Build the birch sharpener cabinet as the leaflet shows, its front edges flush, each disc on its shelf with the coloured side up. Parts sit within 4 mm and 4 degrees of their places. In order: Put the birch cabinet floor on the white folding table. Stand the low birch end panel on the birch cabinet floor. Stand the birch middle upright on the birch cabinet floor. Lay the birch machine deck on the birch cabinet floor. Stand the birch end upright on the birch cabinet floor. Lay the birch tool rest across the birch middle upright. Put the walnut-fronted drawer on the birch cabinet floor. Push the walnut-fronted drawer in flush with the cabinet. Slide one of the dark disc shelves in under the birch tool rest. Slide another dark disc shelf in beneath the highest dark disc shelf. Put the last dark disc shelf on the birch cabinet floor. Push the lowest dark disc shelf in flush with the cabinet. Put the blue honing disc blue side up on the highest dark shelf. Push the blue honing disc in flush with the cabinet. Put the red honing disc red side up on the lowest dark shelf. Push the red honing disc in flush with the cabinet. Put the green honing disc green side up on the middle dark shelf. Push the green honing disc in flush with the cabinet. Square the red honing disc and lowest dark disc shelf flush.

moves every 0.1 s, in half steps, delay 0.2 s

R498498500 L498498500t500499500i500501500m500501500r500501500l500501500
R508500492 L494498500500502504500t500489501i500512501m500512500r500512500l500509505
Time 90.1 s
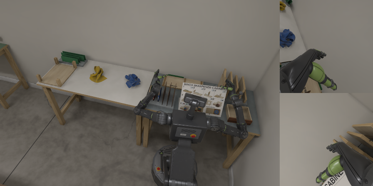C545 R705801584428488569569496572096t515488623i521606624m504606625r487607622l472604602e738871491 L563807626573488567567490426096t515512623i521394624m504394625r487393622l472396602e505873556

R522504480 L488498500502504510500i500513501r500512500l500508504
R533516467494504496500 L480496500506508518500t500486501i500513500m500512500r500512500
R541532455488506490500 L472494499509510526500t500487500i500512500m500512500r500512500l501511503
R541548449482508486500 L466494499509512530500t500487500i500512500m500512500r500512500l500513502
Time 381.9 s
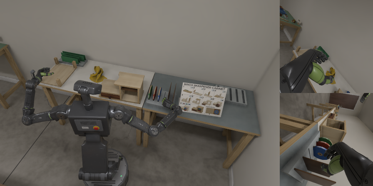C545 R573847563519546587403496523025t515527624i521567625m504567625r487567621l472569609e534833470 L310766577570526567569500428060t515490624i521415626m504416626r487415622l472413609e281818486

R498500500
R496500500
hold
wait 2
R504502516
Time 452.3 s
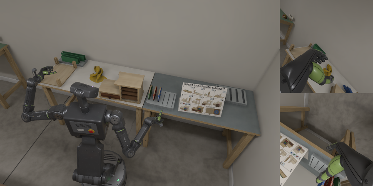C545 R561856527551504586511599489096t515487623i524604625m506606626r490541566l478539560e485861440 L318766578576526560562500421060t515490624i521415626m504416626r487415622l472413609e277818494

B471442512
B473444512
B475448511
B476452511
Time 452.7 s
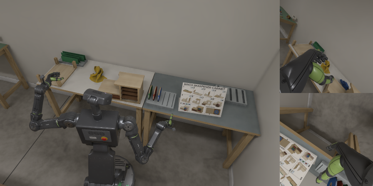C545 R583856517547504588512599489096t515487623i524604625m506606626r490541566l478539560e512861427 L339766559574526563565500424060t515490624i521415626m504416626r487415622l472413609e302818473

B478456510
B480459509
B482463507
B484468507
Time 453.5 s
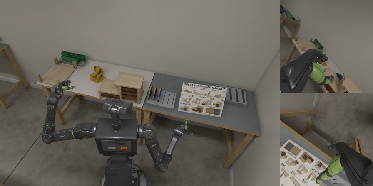C545 R614857506543504590512599490096t515487623i524604625m506606625r490541566l478539560e548861411 L367765535570526567569501427060t515490624i521415626m504416626r487415622l472413609e336818446

B497494501
hold
hold
hold
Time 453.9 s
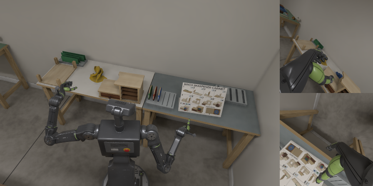C545 R617857505542504591512599490096t515487623i524604625m506606626r490541566l478539560e554861409 L370766533570526567569500428060t515490624i521415626m504416626r487415622l472413609e341818443

hold
hold
hold
R508504502502500508500t500512502i500488501m500488500
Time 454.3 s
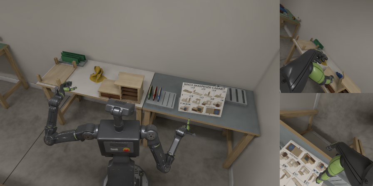C545 R617856505542504591512599490096t515487623i524604625m506606626r490541566l478539560e554861409 L370766533570526567569500428060t515490624i521415626m504416626r487415622l472413609e341818443

R514506506502498516500
R518508514506496524500t500514501i500489500m500489500
R516508522509496532500i500492499m500489500
R509500532511494534500i500490500m500488500
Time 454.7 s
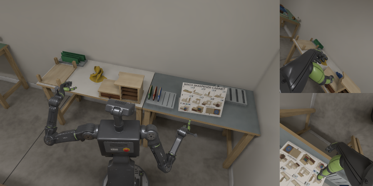C545 R618857506541506591504600491083t515497624i524593626m506596626r490541566l478539560e556860410 L370766533570526567569500428060t515490624i521415626m504416626r487415622l472413609e341818443

R501490538513492534500i500489500m500488500
R489480544515490534500t500502498i500488500m500488500
R477472548515488534500t500508500i500489500m500488500
R463466555513490534500t500511500i500495500m500489500
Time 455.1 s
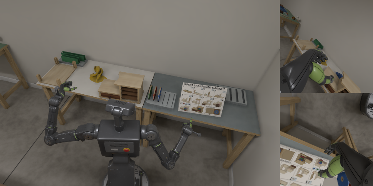C545 R619857513535507593479598500063t515504625i524581626m506582626r490541566l478539560e563859416 L370766533570526567569500428060t515490624i521415626m504416626r487415622l472413609e341818442

R453460561511490534500t500511500i500494500m500494500
R441458565507492534500t500510500
R431460567503494536500i500499500m500499500e517500564
R425464567499500536500t501508499i500494499m500495499r500500499l501501499
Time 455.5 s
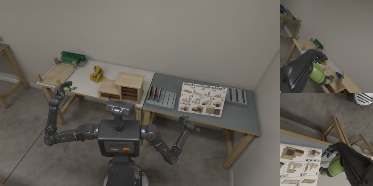C545 R610848525526507596454589506040t515515625i524572626m506570626r490541566l478539560e569859426 L370766533570526567569500428060t515490624i521415626m504416626r487415622l472413609e341818442

R425468567495504536500t500504500i500499500m500499500r500499500l501500500
R429476563493510536500t500510498i500495499m500496498r500500499l501500499
R437482559493512536500t500501500i500502500m500502500r500500501l500500501
R445488555493514534500
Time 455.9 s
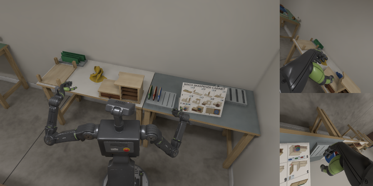C545 R592841542525518595430571505028t515524624i524567625m506567625r490540566l479539559e573858443 L370766533570526567569500428060t515490624i521415626m504416626r487415622l472413609e341818442

R449492555491516534500t500497501m500503501e485500566
R453494553491516534500e479500566
R455496553491516532500e477500564
R457498555491516532500
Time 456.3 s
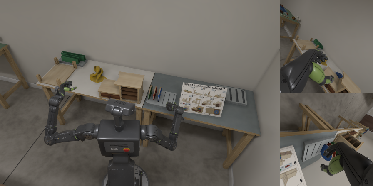C545 R581839553529530591416554509030t515524624i524569625m506569625r490540567l479539560e571858454 L370766533570526567569500428060t515490624i521415626m504416626r487415622l472413609e341818442

R459500555491516534500
R459502555491514534500
R459504555489514532500
R459504555487514532500
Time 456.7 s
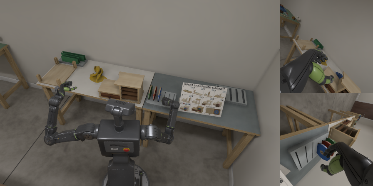C545 R572840565530545584407533516030t515524625i524569625m506569625r490540567l479539560e566857468 L370766533570526567569500428060t515490624i521415626m504416626r487415622l472413609e341818443

R457506557487514532500
R455508555487514530500
R457508551487512528500e457484549
R467506541490508524500
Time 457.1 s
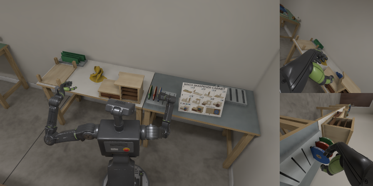C545 R561842578526561575404513524030t515524625i524569625m506569625r490540567l479539560e559854481 L370766533570526567569500428060t515490624i521415626m504416626r487415622l472413609e341818443

R477504526494506516500
R490502512496504508500
hold
hold
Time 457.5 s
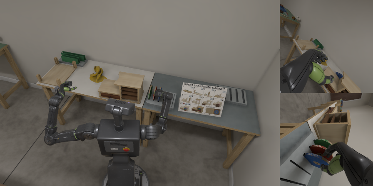C545 R554844586521570569404500529030t515524625i524569625m506569625r490540567l479539560e551851489 L370766533570526567569500428060t515490624i521415626m504416626r487415622l472413609e341818442

hold
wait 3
R502496496
hold
hold
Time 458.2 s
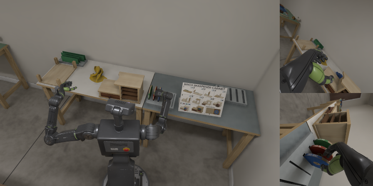C545 R554844586521570568404500529030t515524625i524569625m506569625r490540567l479539560e551851490 L370766533570526567569500428060t515490624i521415626m504416626r487415622l472413609e341818442

hold
R498506512500496498500
R496514524498494498500
R501522530498496498500
R507526528
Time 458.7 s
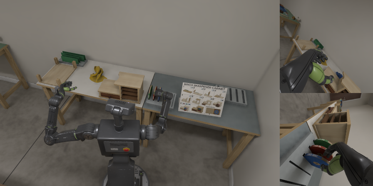C545 R554844587521570569404500528030t515524625i524569625m506569625r490540567l479539560e551850490 L370766533570526567569500428060t515490624i521415626m504416626r487415622l472413609e341818442

R509524526
R508520520
R504512510
hold
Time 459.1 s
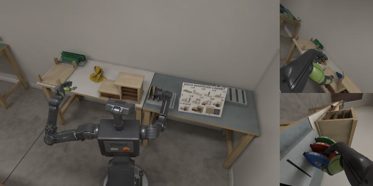C545 R554850593520570568404502527030t515524625i524569625m506569625r490540567l479539560e551848493 L370766533570526567569500428060t515490624i521415626m504416626r487415622l472413609e341818442

Rm500502500
hold
Rt500506500i500496500m500496500
hold
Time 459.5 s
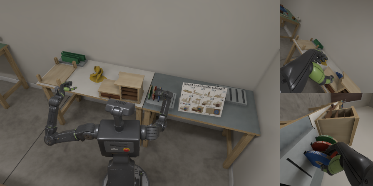C545 R555851594519570569404501526030t515524625i524569625m506568625r490540567l479539560e551847494 L370766533570526567569500428060t515490624i521415626m504416626r487415622l472413609e341818443

Rt500506500i500496500m500496500
R500502500t500505500i500496500m500496500
Rt500505500i500496500m500496500
Rt500505500i500496500m500496500
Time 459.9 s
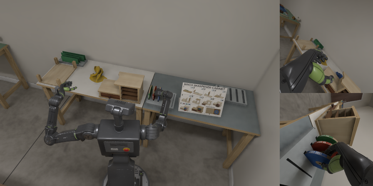C545 R555851595519570568404501526019t515530625i524565625m506563625r490540567l479539560e551847494 L370766533570526567569500428060t515490624i521415626m504416626r487415622l472413609e341818442

Rt500505500i500495500m500496500
Ri500495500m500496500
Rt500500499i500495500m500501500
Rt500504499i500499500m500499500r500500499l500500499
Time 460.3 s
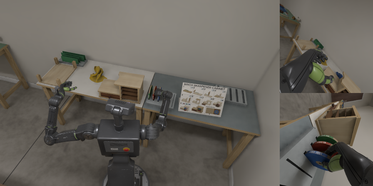C545 R555851595520570568404502527010t515534625i524559625m506559626r490540567l479539560e551847494 L370766533570526567569500428060t515490624i521415626m504416626r487415622l472413609e341818442

Rt501512496i499497498m500496498r500500498
Rt502520493i499494497m500492496r500500497l501500497
Rt502522492i498491496m500490495r500500497
Rr500500497l501501497
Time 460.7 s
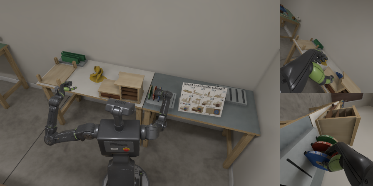C545 R555851595520570568404502527008t515536625i524559625m506559626r490540565l478539559e551847494 L370766533570526567569500428060t515490624i521415626m504416626r487415622l472413609e341818442

Ri498490497r500500497
Rr500500497l501500498
Rr500500497l500500498
R502494498
R502476498r500501497l500500498
R504456498
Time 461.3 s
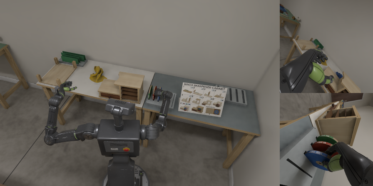C545 R555851595520570568404502527007t516537624i524558625m507558625r490540560l479540555e551847494 L370766533570526567569500428060t515490624i521415626m504416626r487415622l472413609e341818442

R518440496504496496500r500501498l500501498
R534434491506490492500e524468518
R558430487508484484500e536460515
R574432485512480478500m499490495r500501499l500501499
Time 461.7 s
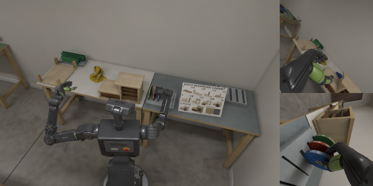C545 R556844595520569569403503525007t516537624i524558625m507559625r490541558l479540553e553844496 L370766533570526567569500428060t515490624i521415626m504416626r487415622l472413609e341818442

R572436485514476476500
R558444483514476476500
R536454483512476476500
R516466486512478476500
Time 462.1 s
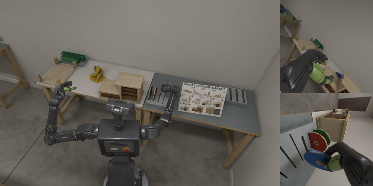C545 R570829592519561577402516512007t516537624i524558625m507559625r490542557l478542551e563835498 L370766533570526567569500428060t515490624i521415626m504416626r487415622l472413609e341818442

R500478490510484482500
R490488492508488488500
R492494494504494494500
R498496496502498498500
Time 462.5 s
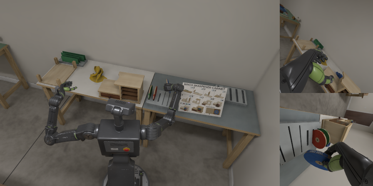C545 R574821590515550585405532498007t516537624i524558625m507559625r490542556l478542551e568831497 L370766533570526567569500428060t515490624i521415626m504416626r487415622l472413609e341818442

hold
hold
B500502498
B499507493
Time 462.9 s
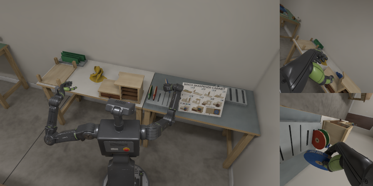C545 R573821590514549586406534496007t516537624i524558625m507559625r490542556l478542551e568831497 L370766533570526567569500428060t515490624i521415626m504416626r487415622l472413609e341818442

B498514486
B498522479
B497530472
B496536465
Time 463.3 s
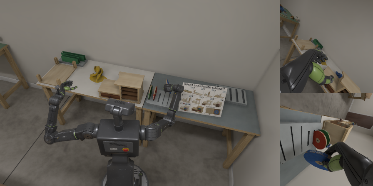C545 R575821587516549586406534498007t516537624i524558625m507559625r490542556l478542551e567831494 L370766535571526565568500426060t515490624i521415626m504416626r487415622l472413609e339818445

B496542459
B496547454
B496552449
B496556445
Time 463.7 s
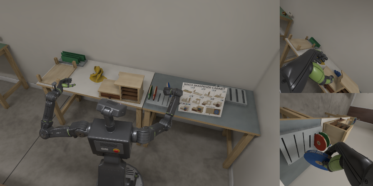C545 R574821575525549584406534508007t516537624i524558625m507559625r490542556l478542551e557831483 L365766544578526558560500420060t515490624i521415626m504416626r487415622l472413609e325818458

Rt502519493m498489495r499501499 B495559442
B495561441
B495562439
B496563439
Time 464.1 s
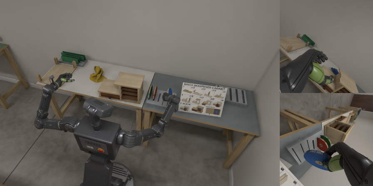C545 R572821555538549578409534523007t516537624i524558625m507559625r490542556l478542551e540831467 L361766559586526544545500411060t515490624i521415626m504416626r487415622l472413609e307818481

B496562439
B496561440
B495558442
B495555446
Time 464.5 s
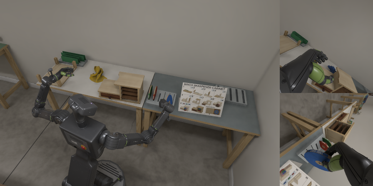C545 R565821533552549570415534540007t516537624i524558625m505558625r489543556l478542551e518831453 L359766577593526527528500404060t515490624i521415626m504416626r487415622l472413609e292818510

B496551450
B496546455
B496541461
B497535466
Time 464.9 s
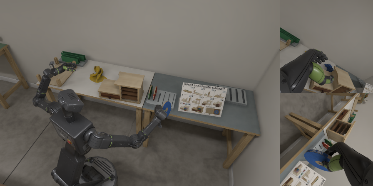C545 R556820515563549560423534554007t516537624i524558625m505558625r489543556l478542551e496831444 L360766593596526511511500401060t515490624i521415626m504416626r487415622l472413609e283818538

B497528472
B498520479
B498513487
B499506494
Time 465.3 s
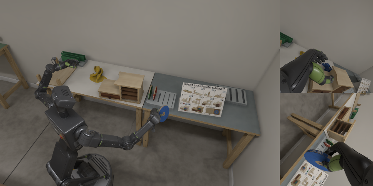C545 R549821505570549553429534562007t516537624i524558625m505558625r489543556l478542551e482831440 L362766604597526500501500400060t515490624i521415626m504416626r487415622l472413609e279817557

hold
hold
hold
hold
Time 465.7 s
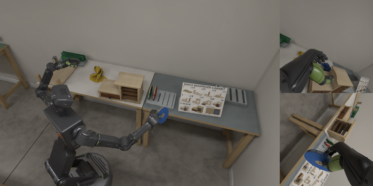C545 R547821502571549551431534564007t516537624i524558625m505558625r489543556l478542551e478831439 L363766606597526498498500400060t515490624i521415626m504416626r487415622l472413609e279817561

hold
hold
hold
Rt500519493i498490496m500490495
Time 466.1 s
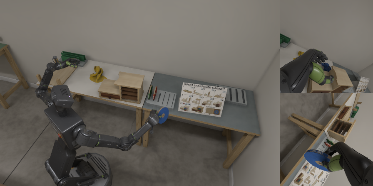C545 R547821502571549551431534564007t516537624i524558625m505558625r489543556l478542551e478831440 L363766606597526498498500400060t515490624i521415626m504416626r487415622l472413609e279818561

hold
R498498498
R484498508500496496500
R468502521498492492500
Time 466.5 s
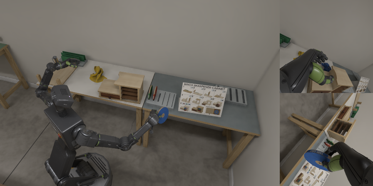C545 R547821502571549551431534564007t515536624i523558625m506558625r489543556l478542551e478831440 L363766606597526498498500400060t515490624i521415626m504416626r487415622l472413609e279818561

R451504533496488484500
R439506541494482478500
R437508543494478476500
R439506541494476476500e480524510
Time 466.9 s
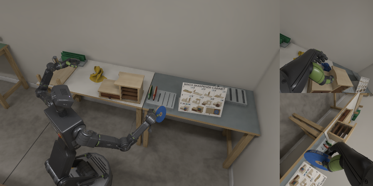C545 R539822508571544555430542557007t515536624i523558625m506558625r489543556l478542551e475837440 L363766606597526498498500400060t515490624i521415626m504416626r487415622l472413609e279818561

R443506537493476474500e482522510
R447506535491478474500
R451506533491478474500
R453504533493476474500
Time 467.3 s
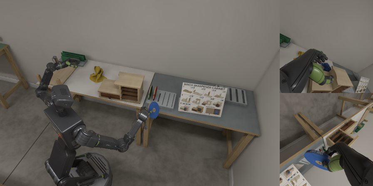C545 R528823517568535564430556544007t515536624i523558625m506558625r489543556l478542551e472841441 L363766606597526498498500400060t515490624i521415626m504416626r487415622l472413609e279818561

R455504531493476474500
R455504529493476474500
R455504529493476474500
R455504529493476474500e492506508
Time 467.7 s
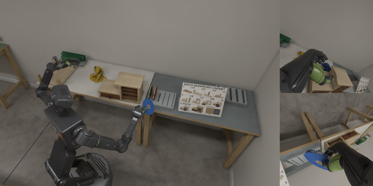C545 R517825525562526574436572528007t515536625i523558625m506558625r489543556l478542551e470843441 L363766606597526498498500400060t515490624i521415626m504416626r487415622l472413609e279818561

R455504529493478474500
R455502531493478474500
R455502531493476474500
R455502531493476474500
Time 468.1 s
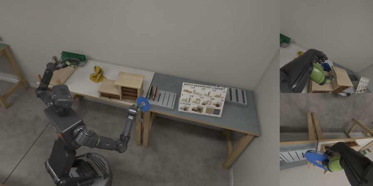C545 R506826532553519583448584514007t515536625i523558625m506558625r489543556l478542551e468844442 L363766606597526498498500400060t515490624i521415626m504416626r487415622l472413609e279818561

R453502531493476474500
R451502533493478474500
R447504535493478474500
R445504537494476476500e493500526
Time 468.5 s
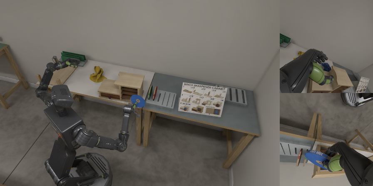C545 R495827540540514590465594501007t515536625i523558625m506558625r489543556l478542551e468844444 L363766606597526498498500400060t515490624i521415626m504416626r487415622l472413609e279818561

R439502541494476476500
R437502543496478476500
R445502537496484482500
R458500525498490488500
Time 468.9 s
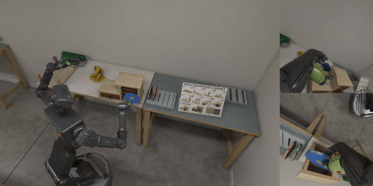C545 R482828549526513596484598491007t515536625i523558625m506558625r489543556l478542551e467844449 L363766606597526498498500400060t515490624i521415626m504416626r487415622l472413609e279818561

R476500512500494494500
hold
hold
hold
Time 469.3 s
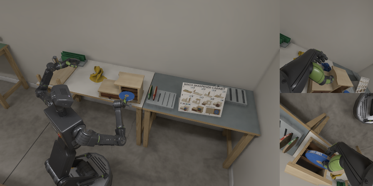C545 R473829556519513597496599488007t515536625i523558625m506558625r489543556l478542551e466843454 L363766606597526498498500400060t515490624i521415626m504416626r487415622l472413609e279818561

R502502512506500498500
R505506528512500494500
R507508538516500492500
R509508544518500492500
